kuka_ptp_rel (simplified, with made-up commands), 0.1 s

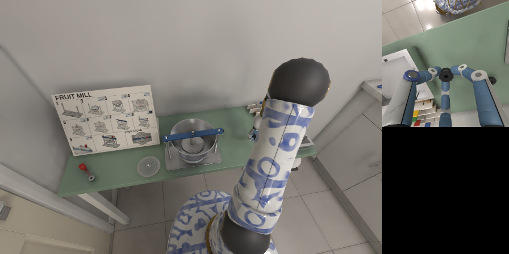R joints 30 31 -7 105 5 44 -82, 431 -262 898, 0 0 -100, 74 67 0, 23, tips 0 -17 146, 17 10 146, -18 11 146. Torso joints 529. Base. Head -11 50. Camera 16 137 1549, 63 -12 -77, -19 -98 0

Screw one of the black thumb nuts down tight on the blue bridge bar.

PTP_REL {A1 0.28, A2 -2.36, A3 1.96, A4 0.44, A5 -1.51, A6 1.72, A7 -5.64}
GRIP(7.8)
